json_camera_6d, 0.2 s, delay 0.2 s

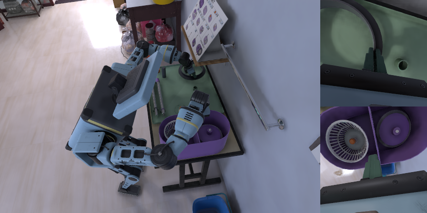R 195 83 1162, 6 56 82, 99 -15 4, 0. L 273 -241 1694, 48 50 72, 16 76 -64, 4. Base. Camera 1959, -7 -63 -77
{"right": {"position": [0.195, 0.083, 1.162], "rotation": [-0.147, -0.811, 0.566, 0.987, -0.154, 0.036], "gripper": 0.000}, "left": {"position": [0.273, -0.241, 1.694], "rotation": [0.862, -0.418, -0.285, 0.156, 0.756, -0.636], "gripper": 0.004}, "base": [0.000, 0.000, 0.000]}

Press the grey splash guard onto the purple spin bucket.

{"right": {"position": [0.195, 0.083, 1.162], "rotation": [-0.147, -0.811, 0.566, 0.987, -0.154, 0.036], "gripper": 0.000}, "left": {"position": [0.230, -0.227, 1.611], "rotation": [0.863, -0.417, -0.285, 0.156, 0.757, -0.635], "gripper": 0.000}, "base": [0.000, 0.000, 0.000]}
